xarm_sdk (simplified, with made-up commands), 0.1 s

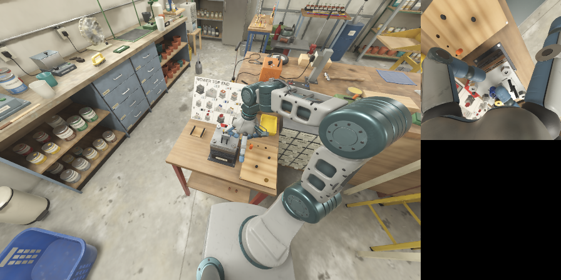R 453 92 197, 0 0 -100, -2 100 0, 31, tips 0 -25 127, 124 0 138, 0 25 127, -124 0 138. Base. Camera 13 175 748, 60 10 -80, 16 -99 0
arm.set_servo_cartesian([452.6, 91.6, 197.2, 179.9, 0.2, -178.9])
arm.set_gripper_position(163)
arm.move_thumb(0.0, -24.8, 127.0)
arm.move_index(124.2, 0.0, 138.0)
arm.move_middle(0.0, 25.0, 127.5)
arm.move_ring(-123.9, 0.0, 138.2)
base.move(0.0, 0.0, 0.0)

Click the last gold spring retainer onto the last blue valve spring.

arm.set_servo_cartesian([422.0, 43.0, 163.1, 180.0, -0.3, -190.4])
arm.set_gripper_position(170)
arm.move_thumb(0.0, -25.7, 128.0)
arm.move_index(124.0, 0.0, 138.0)
arm.move_middle(0.0, 25.9, 127.5)
arm.move_ring(-123.7, 0.0, 138.9)
